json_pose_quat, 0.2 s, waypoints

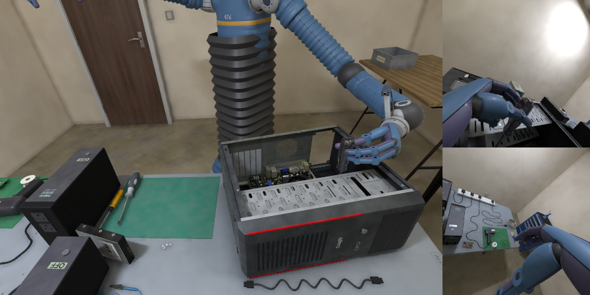R 870 11 627, 0 0 -100, 100 0 0, 116, tips 15 -27 139, 23 111 142, 6 111 142, -11 112 137. L 522 901 239, 78 -59 -19, -61 -79 -7, 29, tips 16 -22 145, 24 -66 142, 7 -65 142, -9 -36 58. Camera 1057 1096 598, -50 -67 -55, -76 64 -9
{"right": {"position": [0.870, 0.011, 0.627], "rotation": [0.001, -0.707, -0.707, 0.002], "gripper": 0.116, "thumb": [0.015, -0.027, 0.139], "index": [0.023, 0.111, 0.142], "middle": [0.006, 0.111, 0.142], "ring": [-0.011, 0.112, 0.137]}, "left": {"position": [0.522, 0.901, 0.239], "rotation": [0.178, 0.723, -0.272, 0.609], "gripper": 0.029, "thumb": [0.016, -0.022, 0.145], "index": [0.024, -0.066, 0.142], "middle": [0.007, -0.065, 0.142], "ring": [-0.009, -0.036, 0.058]}}

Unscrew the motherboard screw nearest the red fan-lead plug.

{"left": {"position": [0.521, 0.900, 0.236], "rotation": [0.127, 0.743, -0.212, 0.622], "gripper": 0.014, "thumb": [0.016, -0.042, 0.144], "index": [0.022, -0.054, 0.138], "middle": [0.005, -0.054, 0.137]}}
